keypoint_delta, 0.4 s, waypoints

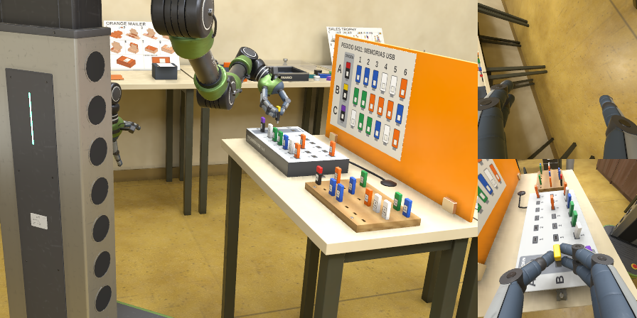R 148 394 1715, 21 62 -75, -96 -2 -28, 5, tips 0 -11 144, 12 11 146, -12 12 146. L -372 563 1813, 27 69 67, -26 72 -64, 126, tips 0 75 145, 12 -74 147, -12 -74 147. Base. Camera 1263, 2 31 95, 100 -5 0

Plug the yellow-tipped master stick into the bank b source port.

R499511499498502502508502504t500505498i500495499m500495498 L500499501498501497500503499 B500500500
